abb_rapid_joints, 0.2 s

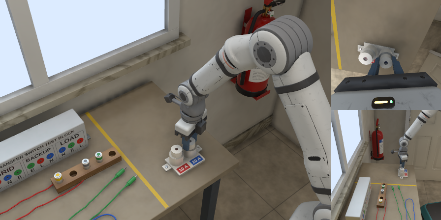R joints 12 36 111 0 33 165, 546 -105 63, 0 0 -100, 5 -100 0, 34. Torso joints 563. Camera 93 595 1047, 44 -55 -71, -78 -62 0
MoveAbsJ [12.2,35.7,111.2,-0.1,33.2,165.0], vmax, fine, tool0;
g_MoveTo 34.2;
Set_torso [562.9];

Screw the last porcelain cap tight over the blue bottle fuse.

MoveAbsJ [12.2,35.7,111.2,-0.1,33.2,167.8], vmax, fine, tool0;
g_MoveTo 0.2;
